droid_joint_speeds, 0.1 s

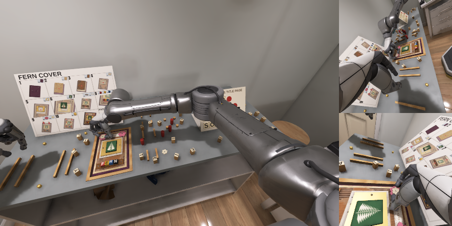R joints 78 18 -78 85 77 -44 23, 613 202 18, -18 10 -98, 45 89 1, 15, tips 16 29 122, 17 73 124, 7 47 73, -11 44 65. L joints 88 106 -93 120 127 -47 -42, 500 420 153, 0 0 -100, -50 87 0, 11, tips 15 -31 134, 17 -69 136, 7 -47 80, -11 -44 71. Torso joints 653. Base. Head -13 41. Camera 137 -17 539, 73 -17 -66, -23 -97 0

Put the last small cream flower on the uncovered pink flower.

[0.00, 0.00, 0.00, 0.00, 0.00, 0.00, 0.00, 0.85, 0.000, 0.000, 0.000, 0.000, 0.000, 0.000, 0.000, 0.000, 0.000, 0.000, 0.000, 0.000, 0.00, 0.00, 0.00, 0.00, -0.01, 0.00, 0.01, 0.90, 0.000, 0.000, 0.000, 0.000, 0.000, 0.000, 0.000, 0.000, 0.000, 0.000, 0.000, 0.000, 0.000, 0.000, 0.000, 0.00, 0.00, 0.00]
